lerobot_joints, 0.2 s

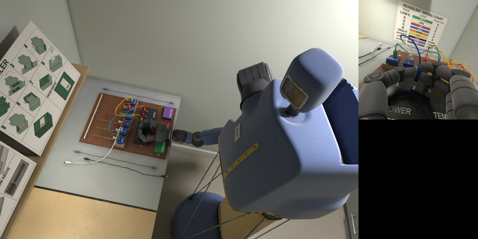R joints -35 10 0 111 19 3 90, 530 -412 79, 96 -26 -12, -23 -95 22, 5, tips 0 -15 159, 15 12 160, -15 13 161. Torso joints 934. Base. Camera 511 478 1557, -13 -54 -83, -99 5 12
{"j1.pos": -34.8, "j2.pos": 10.2, "j3.pos": 0.4, "j4.pos": 111.4, "j5.pos": 19.4, "j6.pos": 3.4, "j7.pos": 89.8, "grip.pos": 3, "thumb_x.pos": 0.0, "thumb_y.pos": -15.3, "thumb_z.pos": 158.6, "index_x.pos": 15.2, "index_y.pos": 11.5, "index_z.pos": 160.5, "middle_x.pos": -15.2, "middle_y.pos": 12.8, "middle_z.pos": 160.8, "t1.pos": 933.9, "forward.pos": 0.0, "left.pos": 0.0, "turn_left.pos": 0.0}

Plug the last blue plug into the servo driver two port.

{"j1.pos": -34.6, "j2.pos": 9.9, "j3.pos": 0.4, "j4.pos": 110.8, "j5.pos": 19.5, "j6.pos": 4.1, "j7.pos": 90.1, "grip.pos": 0, "thumb_x.pos": 0.0, "thumb_y.pos": -10.6, "thumb_z.pos": 156.6, "index_x.pos": 15.2, "index_y.pos": 7.5, "index_z.pos": 158.4, "middle_x.pos": -15.2, "middle_y.pos": 7.7, "middle_z.pos": 158.5, "t1.pos": 933.9, "forward.pos": 0.0, "left.pos": 0.0, "turn_left.pos": 0.0}
